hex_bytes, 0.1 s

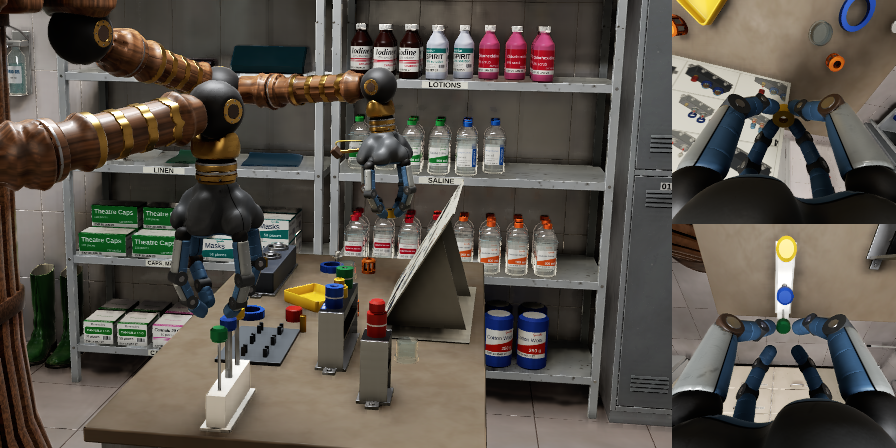R -167 407 1355, 1 100 1, 64 0 -77, 40, tips 0 -30 179, 30 0 178, 0 30 178, -30 0 179. L 129 422 2150, 11 99 -3, -74 10 66, 25, tips 0 21 178, 23 0 177, 0 -23 178, -22 0 178. Base. Camera 601, 0 21 98, 100 -1 0

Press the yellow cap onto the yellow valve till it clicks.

800800800800800800CB98008008008008008008008008008008008009287BE7D6810816829F25800800800800800800800800800800800800800800800
